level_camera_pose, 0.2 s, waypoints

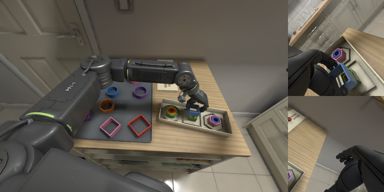R 409 208 223, 0 100 0, 32 0 95, 81, tips 13 -10 103, 18 89 104, 3 90 105, -11 90 102, -24 88 86. L 227 446 290, -1 100 0, -98 -1 19, 41, tips 12 -12 104, 20 -66 105, 5 -66 105, -8 -35 47, -18 -35 42. Base. Head 18 51. Camera 529, 0 77 63, 100 0 0
R602552306500600500532500595081t500500500i500500500m500500500r500500500l500500500 L557611322499600500402499519041t500500500i500500500m500500500r500500500l500500500 B500500500 E500500

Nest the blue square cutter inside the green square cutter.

L559613321500600500403500525026t501486498i499507499m500508498
